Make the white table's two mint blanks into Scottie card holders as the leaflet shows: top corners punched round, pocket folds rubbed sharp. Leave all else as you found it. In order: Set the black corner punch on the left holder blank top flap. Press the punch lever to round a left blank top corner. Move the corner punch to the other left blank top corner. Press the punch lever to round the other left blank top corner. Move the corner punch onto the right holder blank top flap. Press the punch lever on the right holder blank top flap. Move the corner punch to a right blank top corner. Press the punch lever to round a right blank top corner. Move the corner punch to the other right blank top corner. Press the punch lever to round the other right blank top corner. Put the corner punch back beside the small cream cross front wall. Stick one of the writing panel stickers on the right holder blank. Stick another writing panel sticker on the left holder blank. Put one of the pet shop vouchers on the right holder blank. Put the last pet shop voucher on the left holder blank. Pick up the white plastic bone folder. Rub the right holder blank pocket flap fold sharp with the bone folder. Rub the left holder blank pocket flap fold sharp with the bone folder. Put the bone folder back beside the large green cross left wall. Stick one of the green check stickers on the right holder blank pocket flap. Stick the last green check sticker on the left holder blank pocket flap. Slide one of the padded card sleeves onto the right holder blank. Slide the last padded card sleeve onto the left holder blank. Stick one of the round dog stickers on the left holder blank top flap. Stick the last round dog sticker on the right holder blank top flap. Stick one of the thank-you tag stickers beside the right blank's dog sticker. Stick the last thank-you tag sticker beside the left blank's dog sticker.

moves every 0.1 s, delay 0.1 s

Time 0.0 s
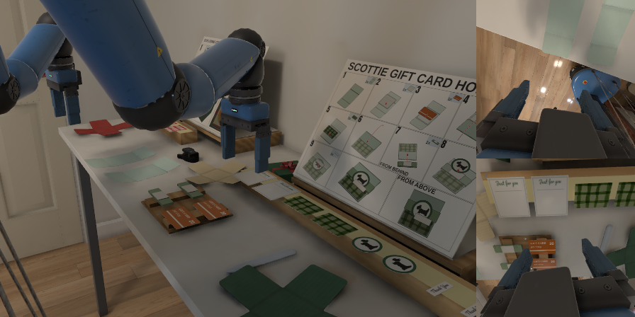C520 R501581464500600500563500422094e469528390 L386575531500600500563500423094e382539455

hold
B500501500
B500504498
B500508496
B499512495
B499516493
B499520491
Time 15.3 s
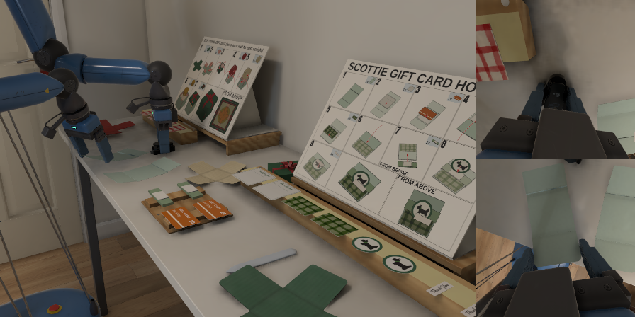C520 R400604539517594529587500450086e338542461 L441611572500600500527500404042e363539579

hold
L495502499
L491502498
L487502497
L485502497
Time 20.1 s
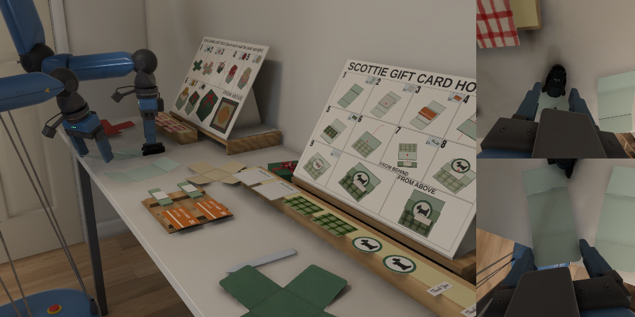C520 R400604539517594529587500451086e338542462 L432602570500600500527500404054e353542579

hold
hold
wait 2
L502505501500501500500
L503510501500502500500
L503514501500502499500
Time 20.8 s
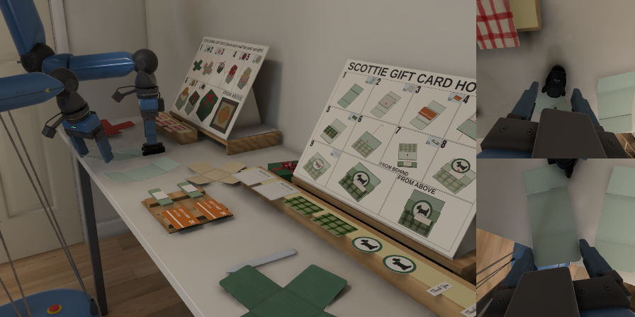C520 R400604539517594529587500451086e338542462 L433603570500600500526500403062e354542579

L503517501
L502516500500501500500
L501511500
L500506500
hold
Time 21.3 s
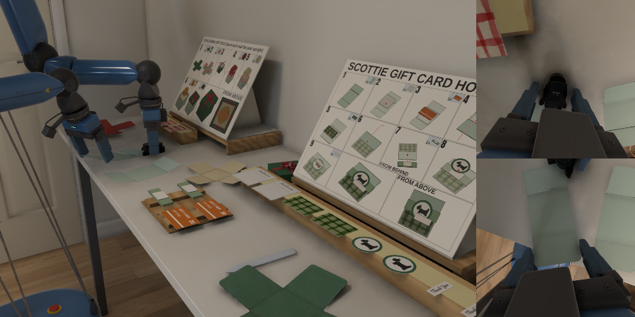C520 R400604539517594529587500451086e338542462 L434610570500600500524500403062e355542579

hold
L499499500500500500474
hold
hold
hold
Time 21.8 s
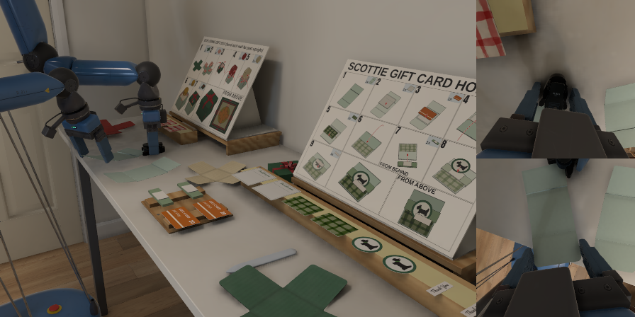C520 R400604539517594529587500451086e338542462 L434611570500600500524500403048e355542579

hold
hold
L500500500500500500492
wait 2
L503500501500499500500
L507500502
L512500504500499500500
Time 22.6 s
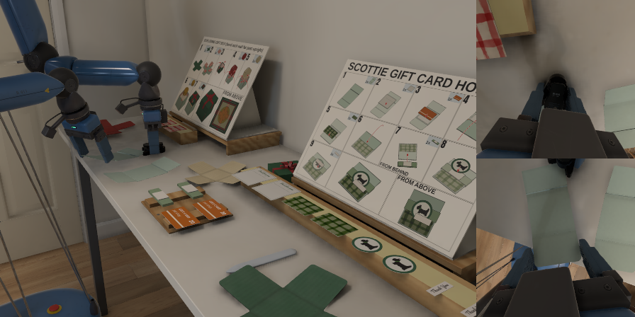C520 R400604539517594529587500451086e338542462 L435611570500600500524500403042e356541579

L515499504500498500500
L514499504
L510499503
hold
hold
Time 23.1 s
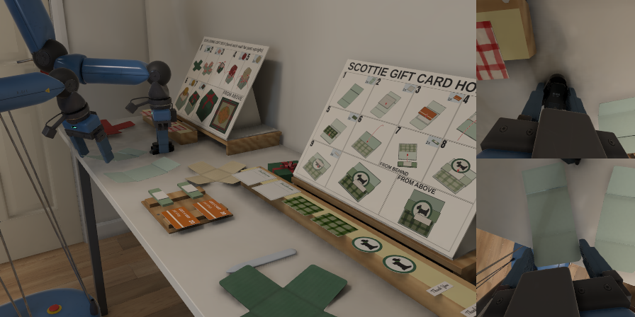C520 R400604539517594529587500451086e338542462 L441611572500600500526500403042e362540579

hold
hold
L500494500500499500500
L499488501500497500500
L491486506500488500500
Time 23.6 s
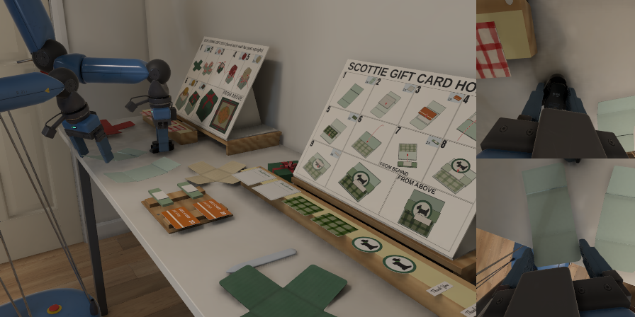C520 R400604539517594529587500451086e338542462 L441609572500600500527500404042e362540579

L482488511500477500500
L475493514500467500500
L471498516500460500500
L469500518500457500500
L469500518500457501500
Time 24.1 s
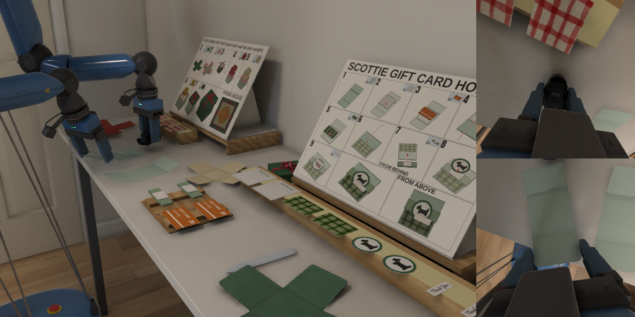C520 R400604539517594529587500451086e338542462 L429605579501600500575500434042e351543581

L468500517500457501500
L469501517500458500500
L470502517500460500500
L473504515501463500500
L481510510501474500500
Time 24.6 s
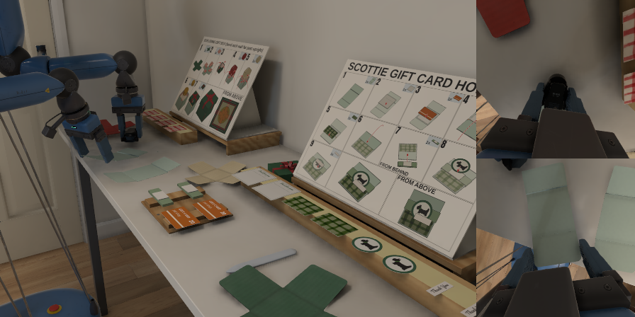C520 R400604539517594529587500451086e338542462 L412605589500600499600500507042e334544581

L490515506500486500500
L497513502
L500508500
L500503500
L500502500500500500500
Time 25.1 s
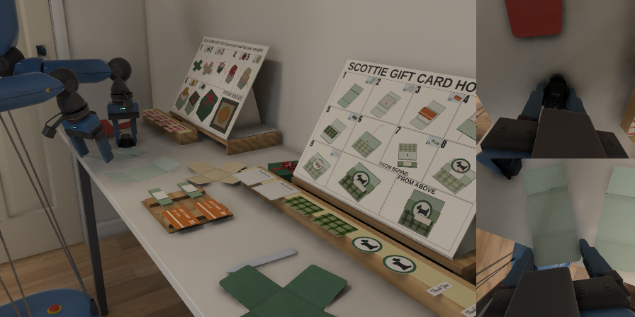C520 R400604539517594529587500451086e338542462 L408611591500600500596500526042e329544581

hold
hold
L501502497
L502502493
L503502488
L504502485
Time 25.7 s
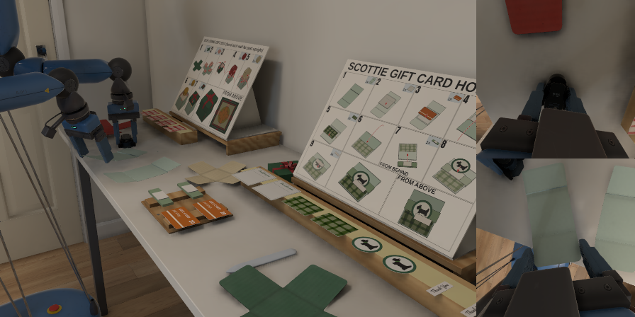C520 R400604539517594529587500451086e338542462 L408611590500600500596500527042e330544581

L504502486
L503502488
L502502492
L501503495500501500511
hold
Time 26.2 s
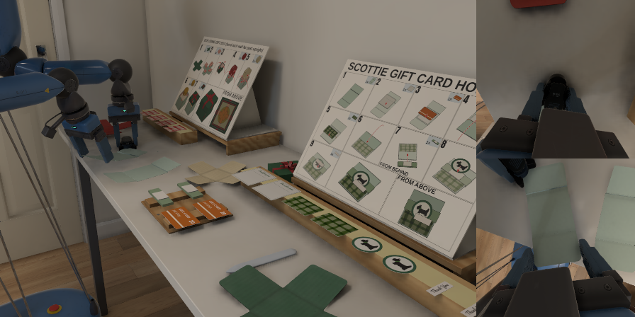C520 R400604539517594529587500451086e338542462 L410611584500600500596500527042e331544581

hold
hold
hold
hold
hold
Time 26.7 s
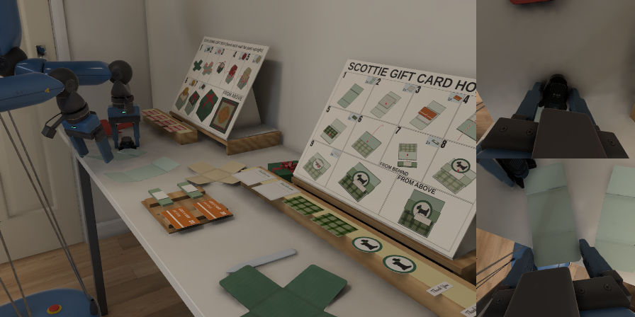C520 R400604539517594529587500451086e338542462 L410612583500600500597500526053e331544581

hold
L500491499
L501484498500500500461
L501482496
L502484493
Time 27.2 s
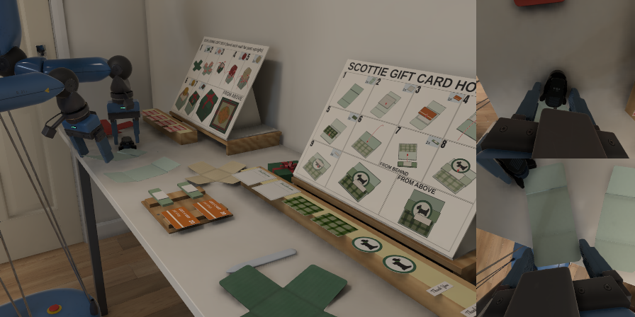C520 R400604539517594529587500450086e338542462 L411607582500600500597500526053e331544581

L502489493
L502495494
L501501495
L501504496
L501506498
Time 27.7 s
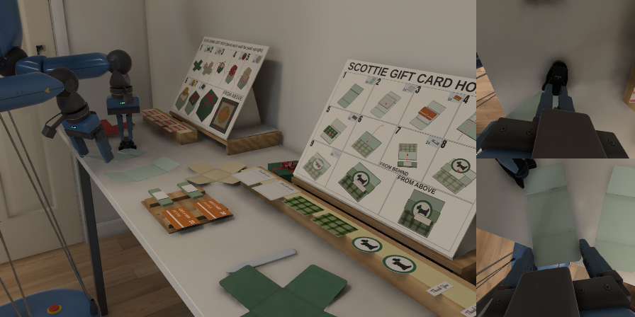C520 R400604539517594529587500451086e338542462 L412604579500600500597500526014e332544582

L500506499
R500500501 L500504500
L500505500
R502500501 L500507500
R503500502 L499510500
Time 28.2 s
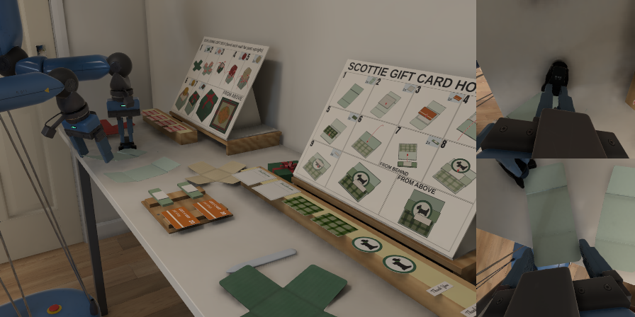C520 R400604539517594529587499450086e339542462 L412605579500600500597500526014e332544582

R503500502 L499512500
L499515500
L499516500
L499516500
L499517500
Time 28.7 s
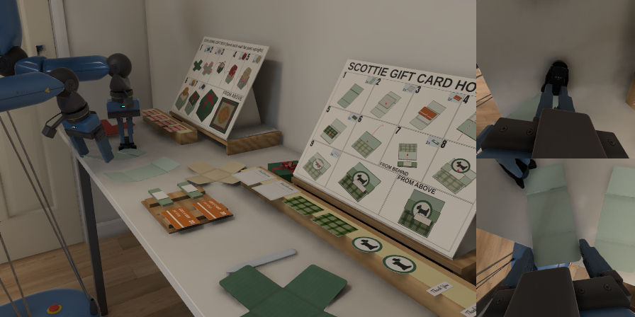C520 R400604539517594529587500451086e339542462 L412606578501600501597499526014e333544582

hold
hold
L499515500
R502500501 L499513500
L499509500
R501501500 L499505500
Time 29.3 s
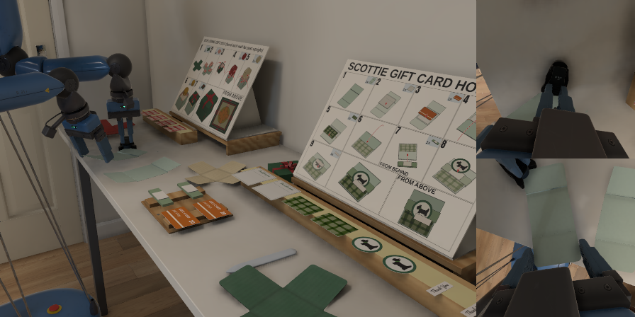C520 R400604539517594529587500451086e339542462 L412606578500600502597499526014e333544582

R500500500 L499501501
L499497501499500500540
L498494504499500500540
L497492508499500500540
L498492508500500500540
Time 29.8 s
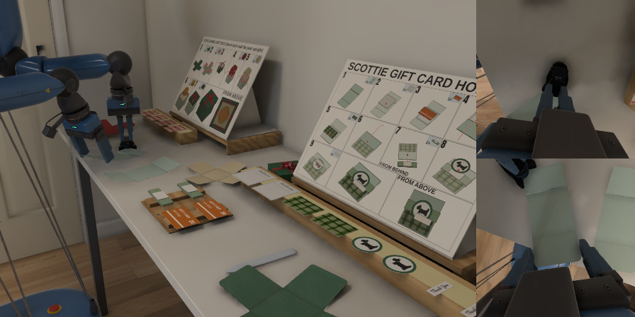C520 R401604539517594529587500451086e338542462 L411604579500600500597500526014e332544582

L498495507500500500540
L499498504500500500531
hold
hold
hold
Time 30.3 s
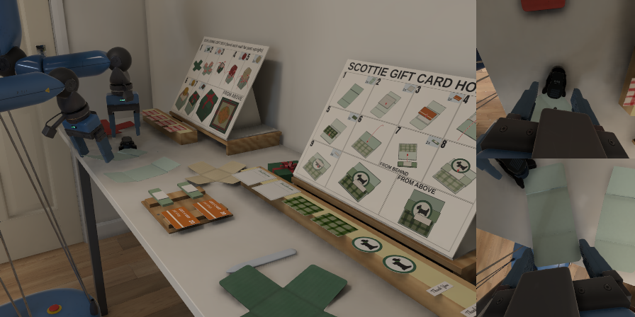C520 R400604539517594529587500451086e338542462 L411602582500600500597500526062e331544581

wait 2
L500504501500501500500
L500509503
L500514503500501500500
L499518502
L500516501500501499500
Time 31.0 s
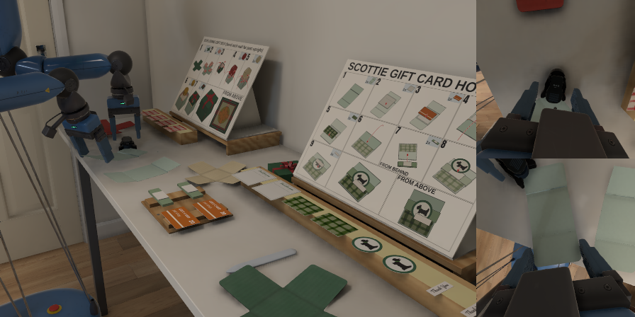C520 R400604539517594529587500451086e338542462 L411606583499600500597500525062e331544581

L500511500
hold
L499501500
L500500500500500500474
hold
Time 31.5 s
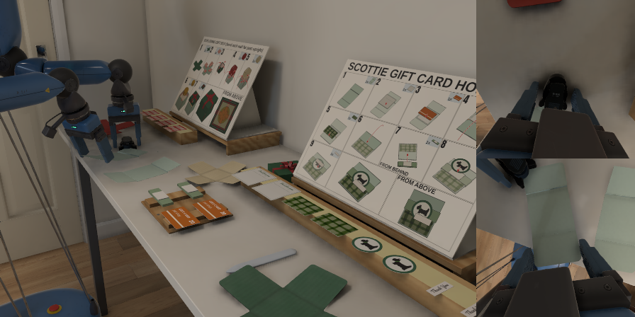C520 R400604539517594529587500451086e338542462 L410611583500600500597500524062e331544581

hold
hold
hold
hold
hold
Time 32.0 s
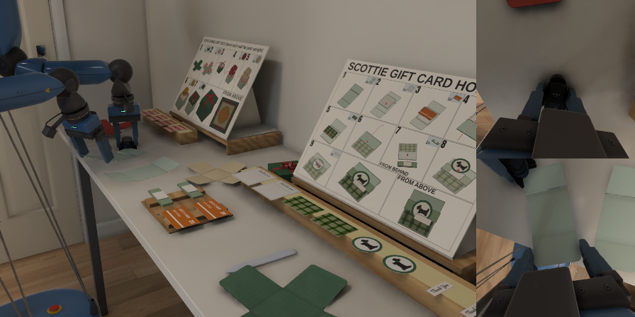C520 R400604539517594529587500450086e338542462 L411611583500600500597500524042e331544581

L500500500500500500492
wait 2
L499500503
L497500507
L496500512500499500500
R499500500 L495499516500498500500
L496499514
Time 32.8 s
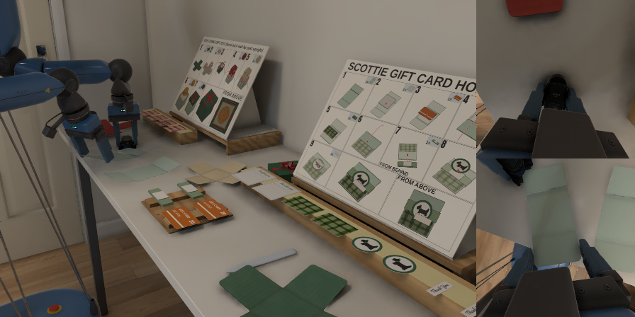C520 R401604539517594529587500451086e338542462 L410611586500600500597500525042e330544581

L497499509
L498500504
L499500501
hold
hold
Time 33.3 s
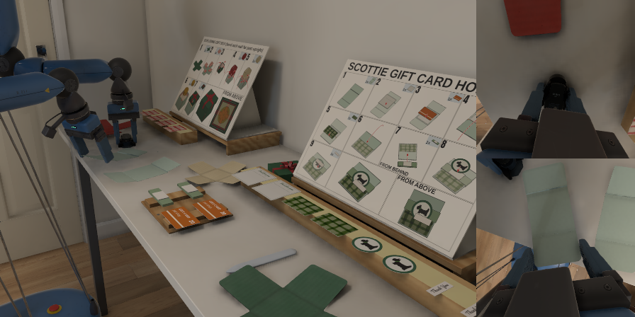C520 R400604539517594529587500451086e338542462 L408611591500600500597500526042e329544581

L500493500
L500486500
L500478500
R500501500501500500500 L500472500
R500505500505500497500 L500475500
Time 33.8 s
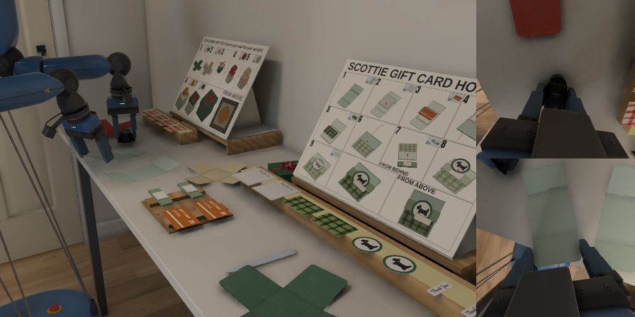C520 R400604539517594529587500451086e338542462 L408607591500600500597500526042e329544581

R500508501510498495500 L500483500
R498508507511489495500 L500491500
R497507514509480495500
R497504521506473497500
R497501525502467500500
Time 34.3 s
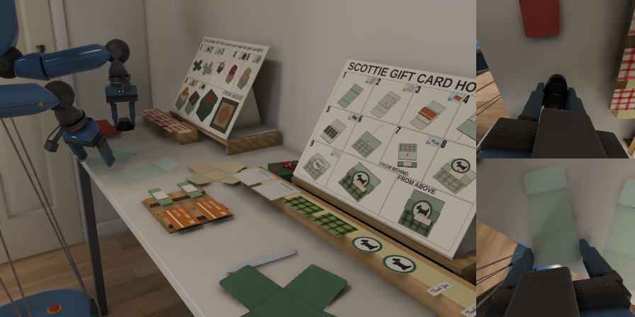C520 R400608542517588545594500465086e335541460 L408597591500600500597500526042e329544581

R496499526500465501500
R496499525500465500500
R496500524500465500500
R496501521500468500500
R497502515500478500500
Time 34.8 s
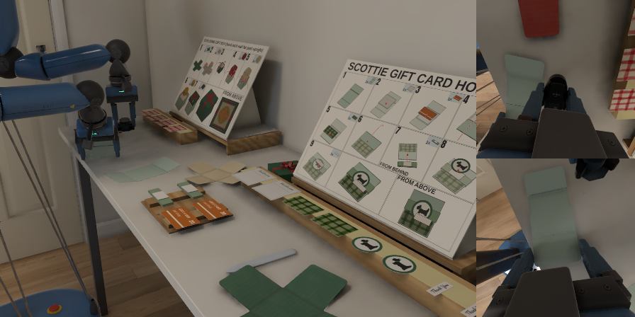C520 R398608555489587549597500523086e349544474 L408597591500600500597500526042e329544581

R498503508500488500510
R499502503500495500500
hold
R500500499500500500500
hold
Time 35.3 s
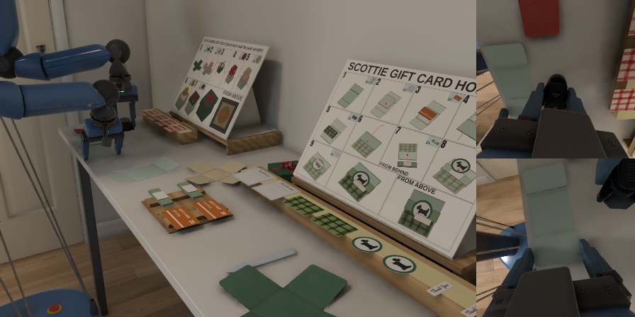C520 R397610561475587543586500550086e355544480 L408597591500600500597500526042e329544581

hold
hold
hold
R500494500 L510499494500505500500
R501486497500503500500 L521499487500511500500
R506477489500510500500 L534500479500519500500
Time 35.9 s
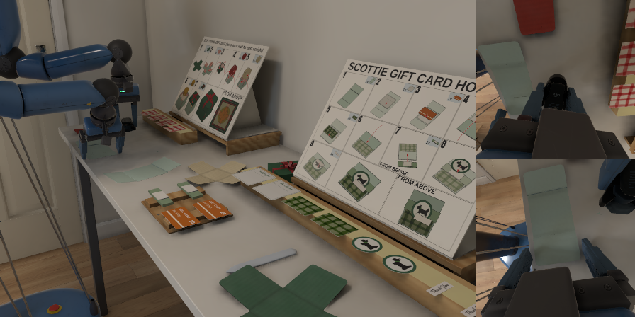C520 R397608560475587543587500550094e355544480 L411597589500600500598500520042e331544581

R511472479500518500500 L544500473500525500500
R516476470500526500500 L549499470500527500500
R519484464500532500500 L549498470499528500500
R520493462500535500500 L549498470499528500500
R521498461500536500500 L549499470500528499500
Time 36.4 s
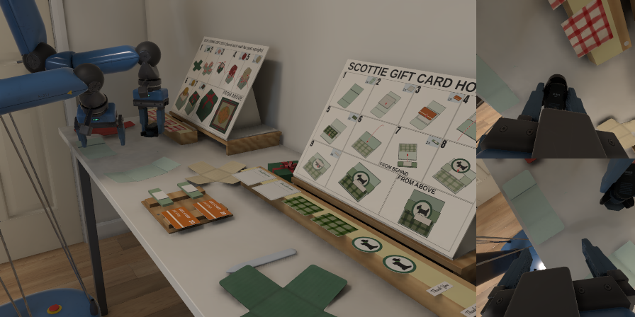C520 R405596546497587550600500507094e344544470 L436597574499600500596501472042e354542580

R521500461500536500500 L549500471500528499500
R521501461500536500500 L546500473499526499500
R522503461500536500500 L536502479499520499500
R521505462499535500500 L524504486500514499500
R516507469499528499500 L512503493500507500500
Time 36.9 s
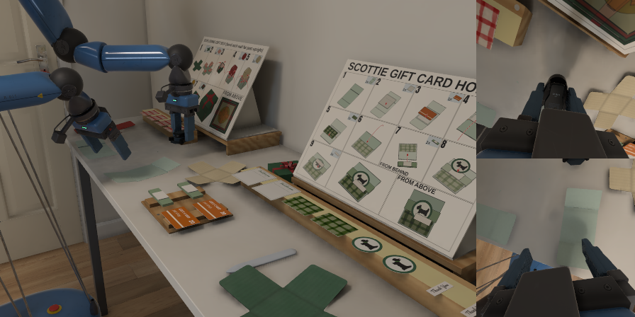C520 R417597524528587541582501442094e329541464 L460598560500600500574500432042e380532574

R510509479500519499500
R504507489500510500500
hold
hold
hold
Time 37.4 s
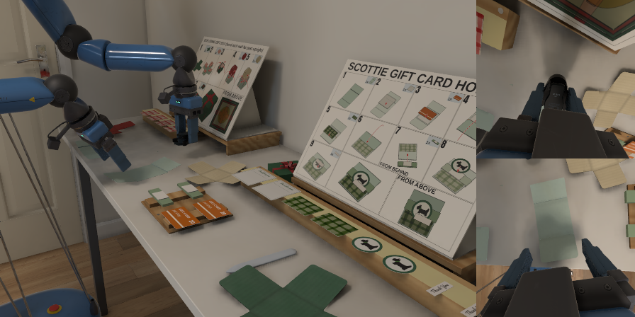C520 R420599516537587533566500424094e326540464 L461599559500600500571500430042e384529573

R501508500
R501516500
R500519500
R500519500
R500514500
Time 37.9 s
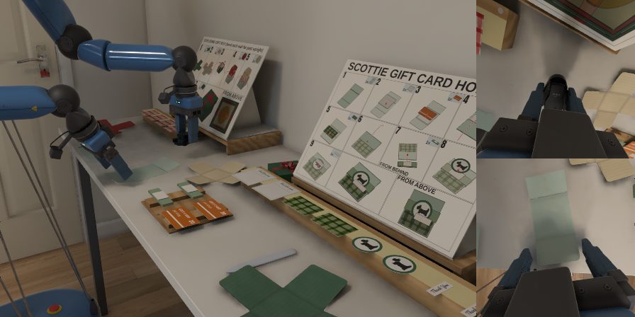C520 R421606516537587533566500424094e327540464 L461599559500600500571500430042e384529573

R499508499
hold
hold
R500500500500501500488
hold
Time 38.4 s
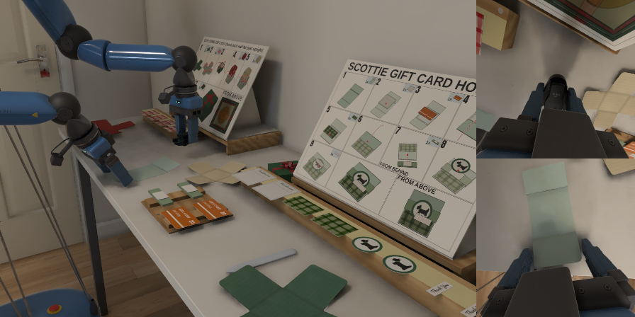C520 R421610516537587533566500425094e328541465 L461599559500600500571500430042e384529573

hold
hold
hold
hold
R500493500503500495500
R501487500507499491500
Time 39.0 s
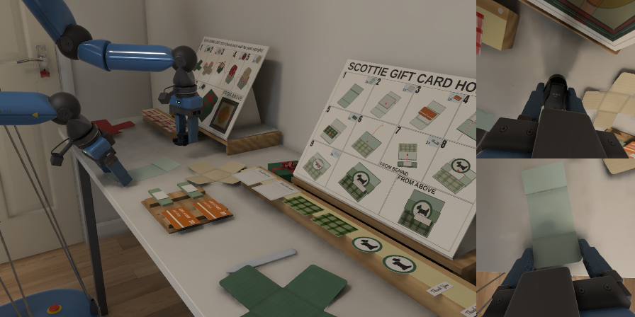C520 R421609516539586533565500424086e328541465 L461599559500600500571500430042e384529573

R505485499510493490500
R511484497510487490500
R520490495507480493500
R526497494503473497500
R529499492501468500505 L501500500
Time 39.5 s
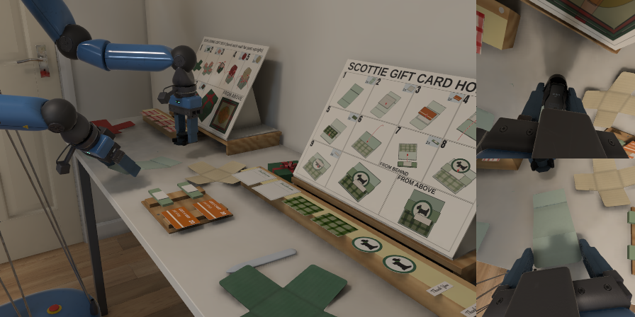C520 R427603515540573555582500442086e325540470 L461599559500600500571500430042e384529573

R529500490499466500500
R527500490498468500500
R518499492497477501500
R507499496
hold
